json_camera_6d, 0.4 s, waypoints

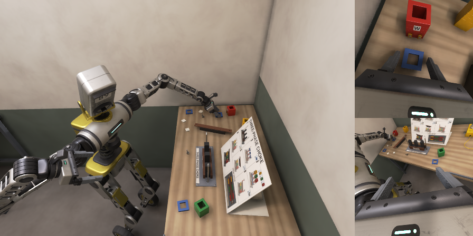R -313 180 762, 70 11 71, 52 60 -61, 110. L 311 -39 1541, 71 55 44, -1 63 -77, 70. Base. Camera 988, -8 -77 -63
{"right": {"position": [-0.313, 0.180, 0.762], "rotation": [0.489, -0.792, -0.366, 0.520, 0.601, -0.606], "gripper": 0.110}, "left": {"position": [0.311, -0.039, 1.541], "rotation": [0.704, -0.544, -0.456, -0.012, 0.633, -0.774], "gripper": 0.070}, "base": [0.000, 0.000, 0.000]}

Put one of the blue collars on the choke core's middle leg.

{"right": {"position": [-0.313, 0.180, 0.762], "rotation": [0.488, -0.792, -0.366, 0.520, 0.601, -0.606], "gripper": 0.110}, "left": {"position": [0.312, -0.033, 1.546], "rotation": [0.704, -0.544, -0.456, -0.012, 0.633, -0.774], "gripper": 0.070}, "base": [0.000, 0.000, 0.000]}
